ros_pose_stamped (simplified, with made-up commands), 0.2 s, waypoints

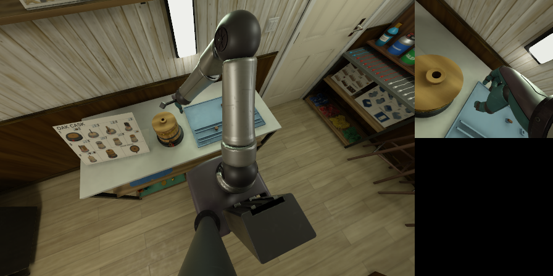R 553 109 244, 2 1 -100, 99 14 2, 31, tips 15 15 125, 15 78 126, 6 43 74, -10 41 66, -21 39 59. Base. Camera 0 133 919, 41 -15 -90, -35 -94 0
pose: {position: {x: 0.5535, y: 0.1089, z: 0.2436}, orientation: {x: 0.657, y: 0.753, z: 0.008, w: 0.004}}
gripper: {position: 0.0310}
thumb: {thumb_x: 0.0151, thumb_y: 0.0147, thumb_z: 0.1249}
index: {index_x: 0.0151, index_y: 0.0780, index_z: 0.1256}
middle: {middle_x: 0.0060, middle_y: 0.0434, middle_z: 0.0745}
ring: {ring_x: -0.0098, ring_y: 0.0406, ring_z: 0.0658}
little: {little_x: -0.0214, little_y: 0.0389, little_z: 0.0593}
base: {forward: 0.0000, left: 0.0000, turn_left: 0.000}

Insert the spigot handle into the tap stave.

pose: {position: {x: 0.5684, y: 0.0419, z: 0.2277}, orientation: {x: 0.771, y: 0.637, z: 0.003, w: 0.006}}
gripper: {position: 0.0258}
thumb: {thumb_x: 0.0150, thumb_y: 0.0171, thumb_z: 0.1245}
index: {index_x: 0.0150, index_y: 0.0736, index_z: 0.1251}
middle: {middle_x: 0.0059, middle_y: 0.0434, middle_z: 0.0734}
ring: {ring_x: -0.0098, ring_y: 0.0405, ring_z: 0.0651}
little: {little_x: -0.0212, little_y: 0.0389, little_z: 0.0591}
